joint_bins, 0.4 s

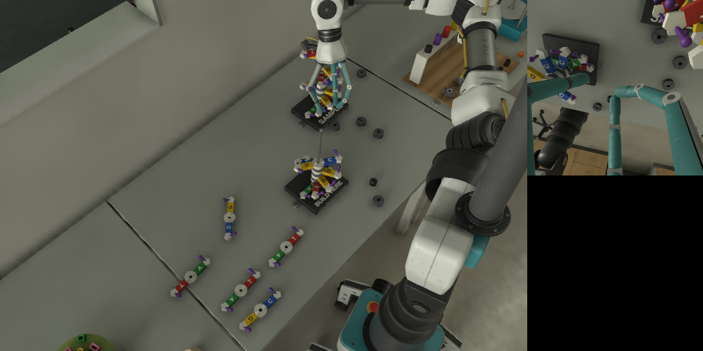R joints 124 71 -118 98 -67 97 -30, 429 -338 965, -24 16 -96, -56 -83 0, 27, tips 0 -46 200, 6 3 200, -6 3 200. Torso joints 289. Base. Camera 98 480 1936, 33 -44 -84, -85 -53 -6

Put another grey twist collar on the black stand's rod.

127 128 128 126 128 128 126 40 128 128 128 128 128 128 128 128 128 128 100 161 89
